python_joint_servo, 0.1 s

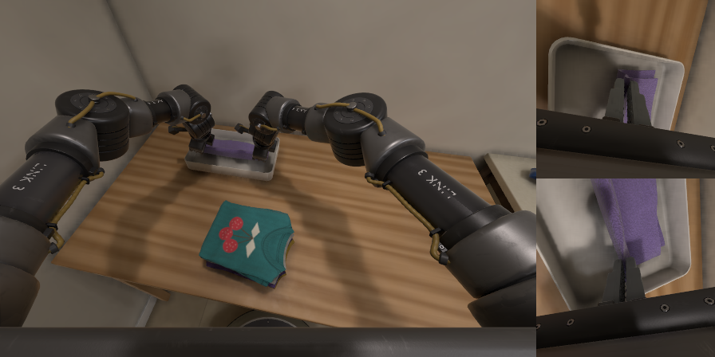R joints 84 -11 -116 42 -51 -5 -110, 704 27 63, 42 9 -90, 90 -20 39, 4. L joints 84 12 -114 50 -56 -17 30, 749 257 62, 44 24 -86, 89 -24 39, 7. Torso joints 734. Base. Head 0 52. Camera 125 0 653, 61 0 -79, 0 -100 0
right.servo_j([1.468, -0.199, -2.018, 0.741, -0.895, -0.084, -1.924])
right.gripper.move(0.004)
left.servo_j([1.473, 0.210, -1.984, 0.870, -0.984, -0.297, 0.519])
left.gripper.move(0.007)
torso.move(0.734)
base.move(0.000, 0.000, 0.000)
head.move(0.000, 0.909)

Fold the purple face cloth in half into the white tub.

right.servo_j([1.450, -0.211, -2.015, 0.707, -0.912, -0.037, -1.932])
right.gripper.move(0.002)
left.servo_j([1.458, 0.191, -1.981, 0.833, -1.028, -0.267, 0.518])
left.gripper.move(0.005)
head.move(-0.001, 0.909)
